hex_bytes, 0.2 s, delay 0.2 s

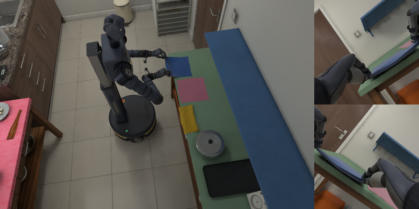R 14 1548 1231, 72 65 24, 62 -76 19, 0, tips 14 41 126, 22 50 126, 4 51 126, -12 47 122, -28 49 109. L -15 1548 1427, 76 65 0, -65 76 1, 0, tips 15 -40 126, 20 -50 125, 4 -50 126, -12 -47 122, -28 -49 110. Base. Camera 2378, -5 86 50, 100 6 0

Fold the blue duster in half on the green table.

80F8027818EB801807FFF8008008008008008008008008008008008008008008008048017857218157E8FFF800800800800800800800800800800800800800800800800800800
